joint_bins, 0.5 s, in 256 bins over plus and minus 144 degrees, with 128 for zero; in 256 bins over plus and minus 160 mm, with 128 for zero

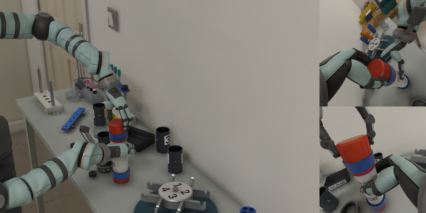R joints 8 11 -24 95 33 -35 67, 478 -39 937, 25 83 -50, 96 -28 1, 41, tips 13 11 105, 17 65 105, 3 65 105. L joints 76 34 -82 87 90 -47 18, 482 -31 1022, 0 0 -100, -42 91 0, 47, tips 18 -9 105, 16 -71 105, 2 -67 106. Torso joints 385. Base. Camera 131 -1403 1712, 31 86 -41, 94 -34 -2

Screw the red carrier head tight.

129 130 127 128 130 129 127 150 128 95 138 128 148 132 127 138 130 128 128 128 129 126 128 132 208 126 137 127 129 118 128 129 119 128 128 128 128 128
